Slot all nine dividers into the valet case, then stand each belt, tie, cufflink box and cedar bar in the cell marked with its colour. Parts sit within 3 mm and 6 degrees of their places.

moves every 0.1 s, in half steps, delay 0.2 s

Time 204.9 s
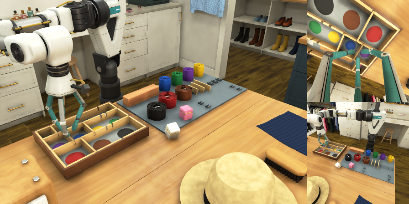C529 R432622417495600504425499434024t500482699i515509699m484509699e360556462

hold
hold
hold
Rt500510500i496497500m505497500
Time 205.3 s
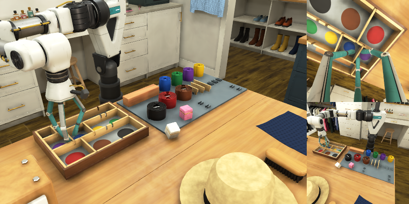C529 R432626417497600502425499434024t500482699i515509699m484509699e358557463

Rt500513498
Rt500514497
Rt500515496m501499500
Rt500515495i498498500m501498500
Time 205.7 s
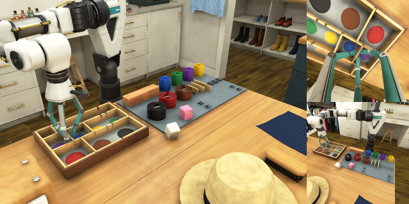C529 R431626417497600503425499434012t500492699i512507699m488508700e358557463

Rt500516494i497497500m502496499
Ri496494500m502493499
R497498500i496491499m503490498
Ri496489497m504488497
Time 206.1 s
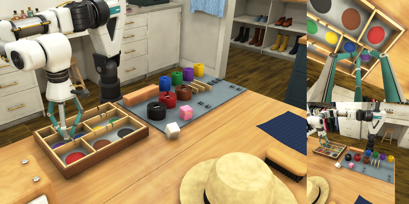C529 R432626417497600503425500434010t500496698i512509701m488509700e358557463

Ri496488495m504486496
hold
hold
hold
hold
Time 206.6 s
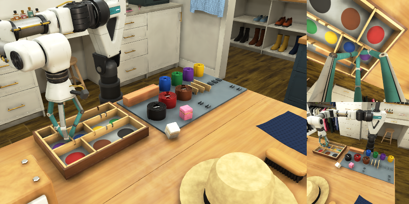C529 R432626417497600503425500434009t500495698i511507699m488507700e358557463

R500502503
R500506503
R500508503
R499512502i500499500m500499500
Ri501498501m500498500
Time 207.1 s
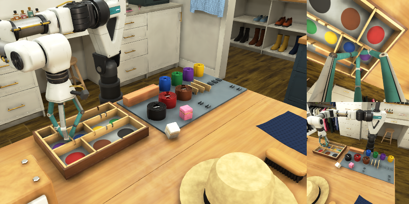C529 R432627417497600503425499434009t500495698i511507699m488507699e358557463

Ri501497501m500496500
Ri501493501m500492500
Ri500490500m501489500
Ri500487498m501486499
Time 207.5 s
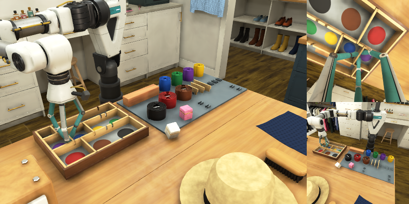C529 R432628417497600503425500434010t500497697i512510701m488510700e358557463

Rt500510496i499497498m500497499
R497504500t500504498i500500499m500500499
R497500500t500501500i500501501m499501500
R496498502t500499500i502501501m499501500
R496496502t500499500i502501500m498501500
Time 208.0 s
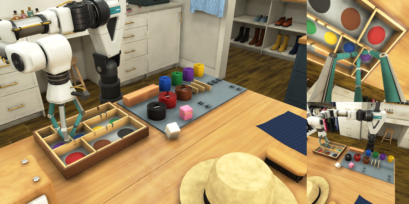C529 R432628417497600503425500434010t500496697i512509700m488509700e358557463

R497496503t500499499i503502500m497502500
R500490503t500494500i505502500m495502500
R500472503t500491500i502500499m497500499
R505452507t500491501i501499499m500498499
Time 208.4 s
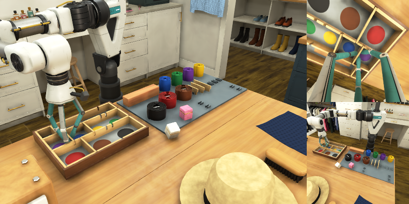C529 R431628417497600503425500434016t500492698i514511701m486511700e358557463

R525442523t500495501i499498499
R550442544
R576456562t500500501m500499500
R591472575
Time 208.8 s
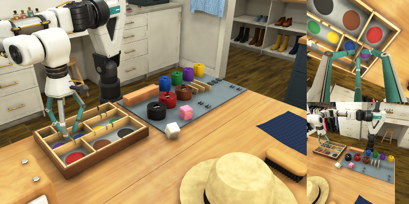C529 R433622418497600503425500434024t500482699i516510700m484510700e359557462

R599486581
R600494583498500499500
R600496583500500497500
R600498583
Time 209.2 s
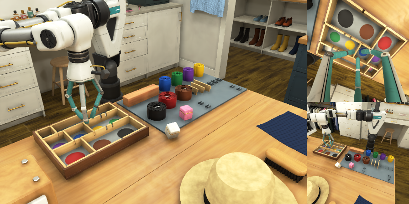C529 R445616428497600502425499434024t500482700i516510700m484509699e367556457

R600498583
R602498581e585492463
R600498583e590490466
R600496583498500499500e599488471
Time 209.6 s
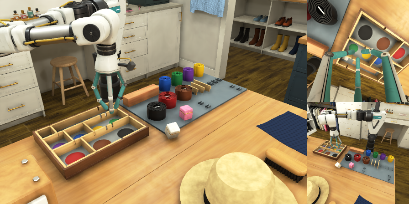C529 R463616442498600502425499434024t500482700i516510700m484509699e380555450

R600498583e600494473
R600498583e603494479
R600498583e606492484
R600496583500500497500
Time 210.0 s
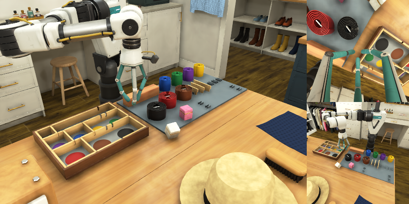C529 R484616459498600501425499434024t500482700i516510700m484509699e399553444

R600496583
R600498583
R600498583
R600498583
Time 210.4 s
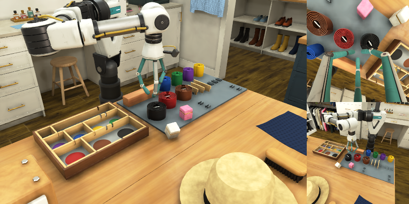C529 R502616473498600501425499434024t500482700i516510700m484509699e421552443

R599498581500498497500
R599498581
R599498581e610492539
R600498583498500499500
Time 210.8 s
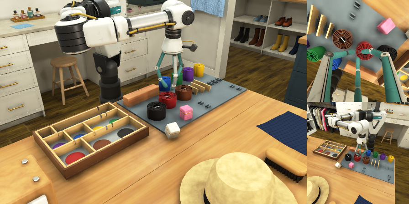C529 R518616486498600501425499434024t500482700i516510700m484509699e444551446

R600498583
R599502581
R594506578500500497500
R586512571
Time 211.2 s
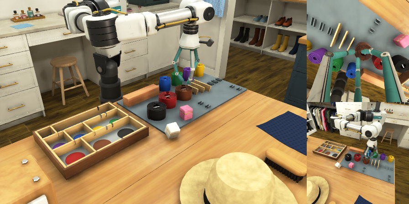C529 R536616501499600501425499433024t500482700i516510700m484509699e465550455

R564522555
R539528535
R517522517
hold
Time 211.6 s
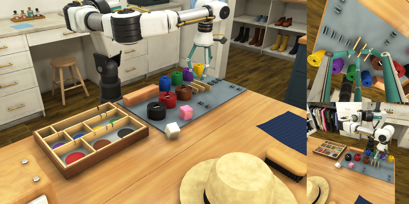C529 R554618515499600500425499433024t500482700i516510700m484509699e481551466

hold
hold
hold
hold
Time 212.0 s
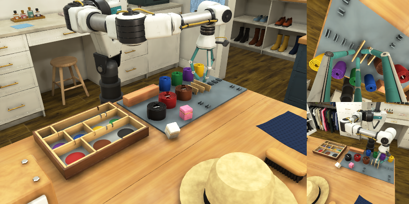C529 R556621517500600500425500433024t500482700i516510700m484509699e483552468

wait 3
R499500502
hold
hold
R497498503
hold
hold
R500512503
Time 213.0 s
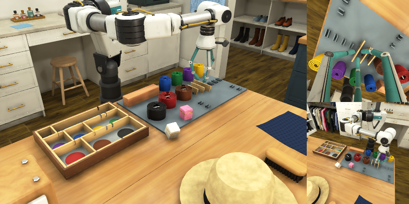C529 R556622517500600500425500433024t500482700i516510700m484509699e482552467

R500526503
R499534504
R497530503
R497518503498500499500
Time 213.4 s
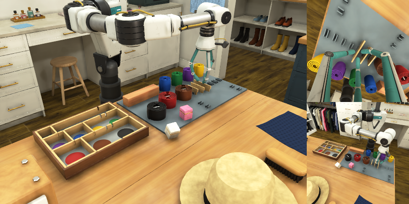C529 R556624517500600500425500433024t500482700i516510700m484509699e482553467

R499508502
hold
hold
hold
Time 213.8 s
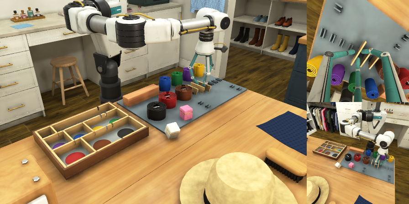C529 R556628517500600500425500433024t500482700i516510700m484509699e482555467

Rt500514498i495497500m504497500
hold
Rt500514497
Rt500514496i498498499m503498500
Rt500515495i497496498m504496499
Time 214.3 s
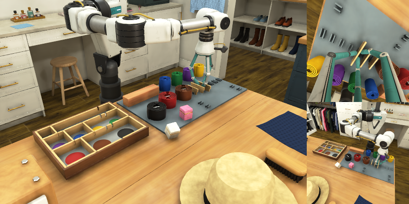C529 R556628517500600500425500433013t500493698i513508700m487508700e482556467

Ri496493497m506494498
Ri495490497m507490497
Ri495487496m508487496
Ri494485496m508485495
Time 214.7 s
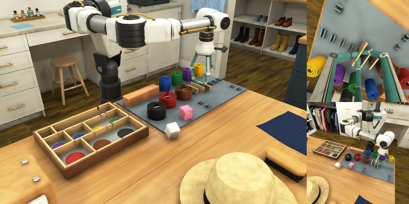C529 R556628517500600500425500433011t500497698i512510700m487510700e482556467

hold
hold
hold
R500476503
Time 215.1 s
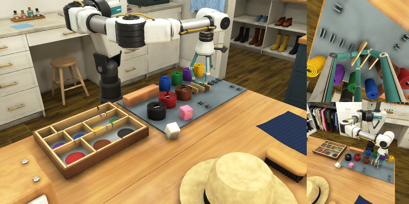C529 R556628517500600500425500433009t500495698i512507700m489507700e482556467

R497452500
R483428486
R463422467499500502500
R440438440
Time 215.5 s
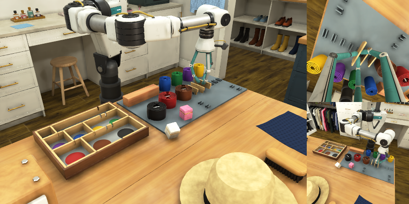C529 R556623516500600500425500433009t500495699i512507700m489507700e482554467

R420460421497500503500
R410480411497500503500
R406490407496500505500e401494444
R407496408e399498450
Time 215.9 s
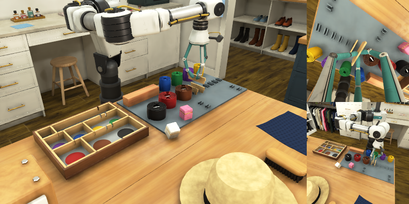C529 R545613505500600499425499434009t500495699i512507700m489507700e472549460

R407496408496500505500e395502455
R407498408e392504461
R406498407498500506500e389506465
R407498405498500506500e386506471
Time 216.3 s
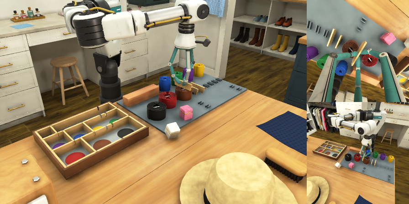C529 R528613487498600497425497433009t500495699i512507700m489507700e454548450

R407496405496500505500e388508478
R407496408496500505500e391504485
R407498408496500505500
R407498408
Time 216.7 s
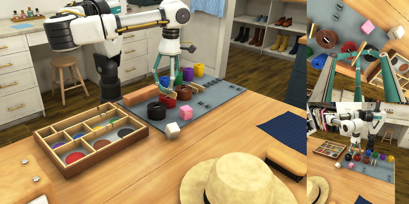C529 R512613469496600496426494434009t500495699i512507700m489507700e434549444

R407498408496500505500
R406496407
R409496407496500505500
R407498405
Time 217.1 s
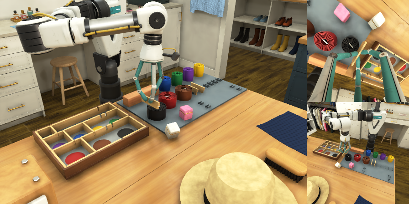C529 R495613452494600494426491434009t500495699i512507700m489507700e414550443

R407500408496500505500
R410504411
R417510419
R439520439496500502500
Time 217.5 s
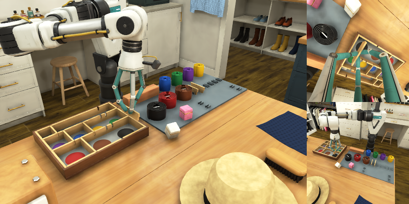C529 R478613434492599493426489434009t500495699i512507700m489507700e398552445

R461528463
R481522485
hold
R499500502
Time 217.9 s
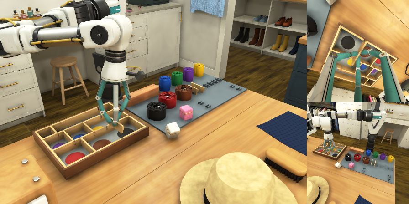C529 R468617423491599492426488434009t500495699i512507700m489507700e388554447

hold
hold
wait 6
R499498504501502498500
R499502504503504497500
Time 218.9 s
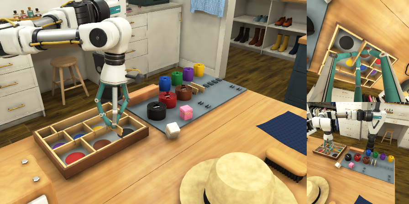C529 R467618422491599491426487434009t500495699i512507700m489507700e388554447

R496506505502504494500
R496508505499502494500
R498508506497500495500
R499508504494500495500
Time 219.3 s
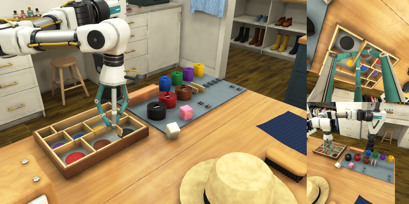C529 R467619423492599493425489435009t500495699i512507700m489507700e387554448

R500510503494500495500
R500510503
R500510503
R500510503
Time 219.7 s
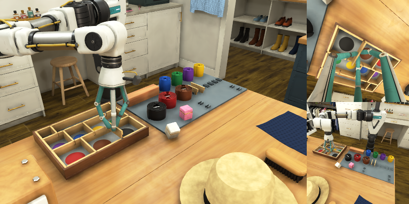C529 R467621422496599490424490436009t500495699i512507700m489507700e384555449

R499510504
R495506506
R495504506503500503500
R500504503508500506500
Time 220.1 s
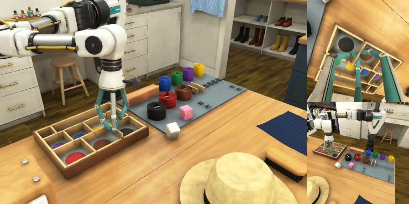C529 R467624423496599489424490436009t500495699i512507700m489507700e383555449

R504506498511500509500
R506508499
R503510500
R500510503
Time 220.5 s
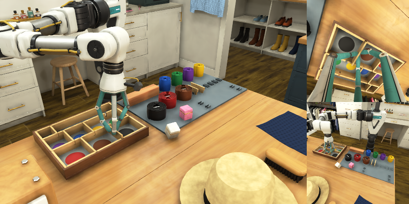C529 R467625423492600494425490435009t500495699i512507700m489507700e386556448

R500510503
R500510503
R500506503
hold
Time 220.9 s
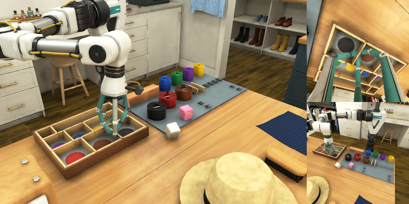C529 R468627422492600495425490435009t500495699i512507700m489507700e387556447

hold
Rt500508497i499500500m500499500
Rt500501500i500500501m500499500
R499498502t500499500i501500500m499500500
Rt500497500i502499499
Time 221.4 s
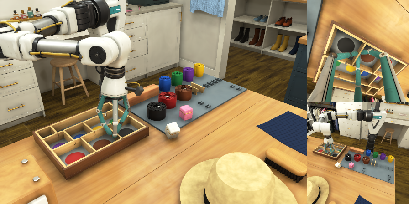C529 R468628422492600494425490435009t500495699i512508700m489508700e387556447

R499494502t500498500i503500500m498500500
R499490504t500498500i503501500m497501500
R502472507t500491500i505502500m494502500
R508452512m496501500
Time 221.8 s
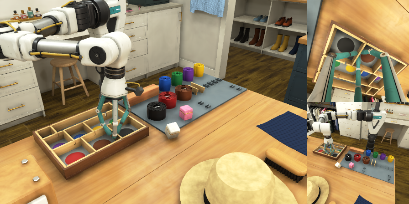C529 R468628422492600495425490435014t500492699i514509700m488509700e387556447

R530440535t500493501i501500500m499500500e523484491
R554442560i498499500m501499500e541484487
R575456582501500498500e558484483
R586472594e566486482
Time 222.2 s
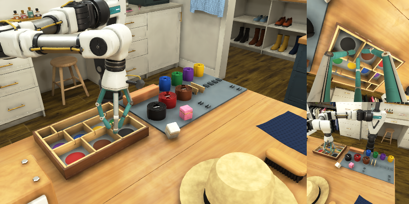C529 R469621424492600495425490435026t500483699i518510700m483510700e388555447

R589486599503500497500e572490484
R591492601
R591496601503500497500
R591498601503498497500
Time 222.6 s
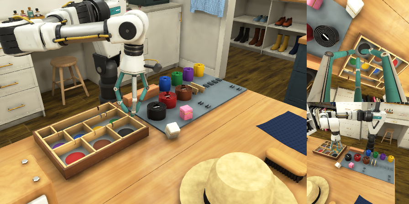C529 R484616440493600495425491435024t500482700i516509700m484510700e401552444

R592498599503498497500
R592498599504500495500
R592498599e599492506
R591498601503500497500
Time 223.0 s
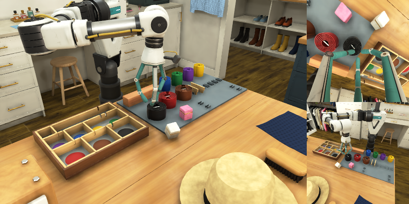C529 R500616458494600496425493434024t500482700i516509700m484510700e418551443

R591496601501498496500
R591498601
R591498601502500494500
R591498601
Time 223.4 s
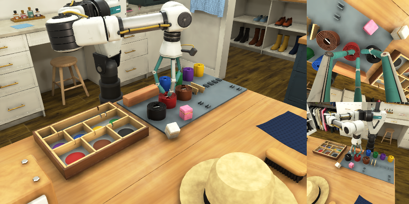C529 R517616475496600497425495434024t500482700i516509700m484510700e438549445

R589500599504500495500
R590502598
R587506595503498497500e596498550
R580510589
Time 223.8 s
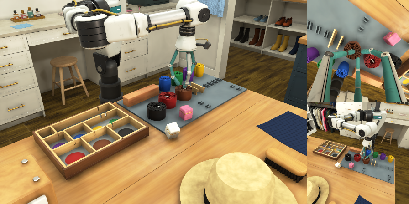C529 R533616493498600499425498434024t500482700i516509700m484510700e458550451

R559520567
R537528543500500497500
R518524520
hold
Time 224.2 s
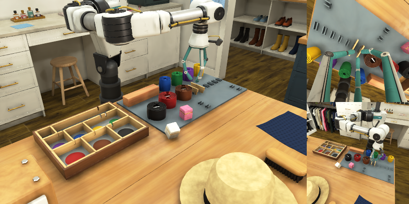C529 R548618509499600500426499433024t500482700i516509700m484510700e474549461

hold
hold
hold
hold
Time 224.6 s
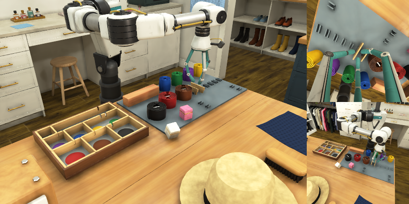C529 R550621511499600500425500433024t500482700i516509700m484510700e476551462

hold
R499512504
R500526503
R499534502
R499532502
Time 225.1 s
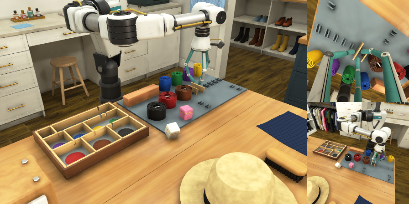C529 R550622511500600500425500433024t500482700i516509700m484510700e476551462

R497520503
R499508504
hold
hold
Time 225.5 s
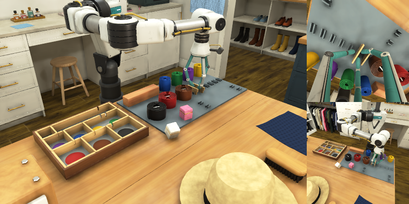C529 R550628511500600500425500433024t500482700i516509700m484510700e476554462

Rt500511499i496497500m505497499
Rt500514497
Rt500514497
Rt500515496i498499500m501499500
Rt500515495i497498499m502497500
